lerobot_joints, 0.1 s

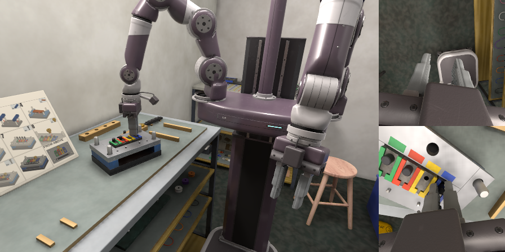R joints 56 16 31 117 0 16 8, 222 -430 108, 0 0 -100, -90 -43 0, 11. L joints -7 18 21 117 11 12 -22, 423 135 149, 21 -6 -98, -32 -95 -1, 36. Torso joints 784. Base. Camera 880 113 462, -84 -39 -36, -43 90 3
{"right_j1.pos": 56.2, "right_j2.pos": 15.8, "right_j3.pos": 31.3, "right_j4.pos": 116.9, "right_j5.pos": 0.2, "right_j6.pos": 16.2, "right_j7.pos": 8.0, "right_grip.pos": 11, "left_j1.pos": -7.1, "left_j2.pos": 18.0, "left_j3.pos": 21.0, "left_j4.pos": 116.9, "left_j5.pos": 10.7, "left_j6.pos": 11.7, "left_j7.pos": -21.5, "left_grip.pos": 39, "t1.pos": 783.8, "forward.pos": 0.0, "left.pos": 0.0, "turn_left.pos": 0.0}

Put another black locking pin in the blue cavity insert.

{"right_j1.pos": 56.4, "right_j2.pos": 17.0, "right_j3.pos": 32.2, "right_j4.pos": 116.3, "right_j5.pos": 0.6, "right_j6.pos": 14.6, "right_j7.pos": 7.3, "right_grip.pos": 7, "left_j1.pos": -7.3, "left_j2.pos": 18.1, "left_j3.pos": 20.8, "left_j4.pos": 116.9, "left_j5.pos": 10.0, "left_j6.pos": 11.9, "left_j7.pos": -20.7, "left_grip.pos": 39, "t1.pos": 783.4, "forward.pos": 0.0, "left.pos": 0.0, "turn_left.pos": 0.0}
